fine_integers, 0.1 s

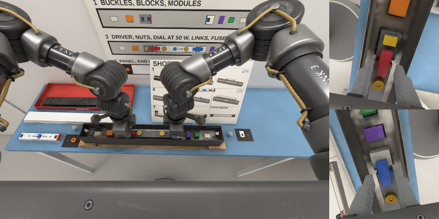R 368 -41 942, -1 0 -100, -100 2 1, 31. L 372 151 941, 0 0 -100, 100 -2 0, 31. Base. Head 0 57. Camera 121 0 1498, 54 0 -84, 0 -100 0
36810,-4075,94187,21888,-22440,-23,3070,37219,15125,94087,-22426,-21994,-2,3131,0,0,0,-3,10008

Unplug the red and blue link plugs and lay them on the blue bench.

36723,-4070,92873,21895,-22472,3,3070,37232,15131,92872,-22438,-22012,-31,3131,23,1,0,3,10004
